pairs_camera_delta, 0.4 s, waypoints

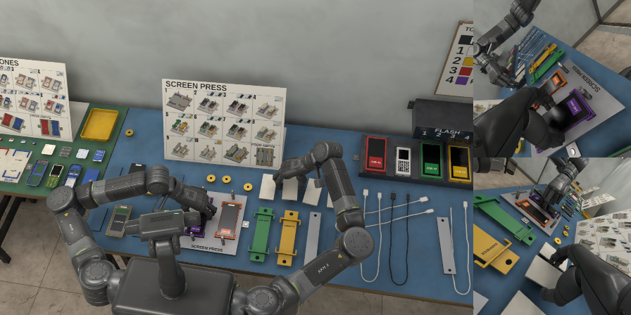R 180 97 1866, 3 57 82, -99 -9 10, 46, tips 15 16 124, 24 77 125, 6 77 126, -10 41 61, -21 40 55. L -123 187 1837, 8 48 87, -98 -12 16, 54, tips 15 -10 125, 23 -79 125, 6 -79 126, -10 -41 63, -22 -39 57. Base. Camera 1635, -6 -57 -82

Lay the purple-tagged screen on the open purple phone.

R: position x=-23 y=-9 z=-34 rotation rx=+0.9 ry=+0.3 rz=+0.0 grip=-15 thumb thumb_x=+0 thumb_y=+7 thumb_z=-1 index index_x=+0 index_y=-3 index_z=+0 middle middle_x=+0 middle_y=-3 middle_z=-1 ring ring_x=+0 ring_y=+1 ring_z=-2 little little_x=+0 little_y=+0 little_z=-1 | L: position x=-11 y=-13 z=-20 rotation rx=-0.3 ry=-0.1 rz=-0.3 grip=+8 thumb thumb_x=+0 thumb_y=+2 thumb_z=+0 index index_x=+0 index_y=-4 index_z=+0 middle middle_x=+0 middle_y=-6 middle_z=+0 ring ring_x=+0 ring_y=+0 ring_z=+2 little little_x=+0 little_y=+0 little_z=+1
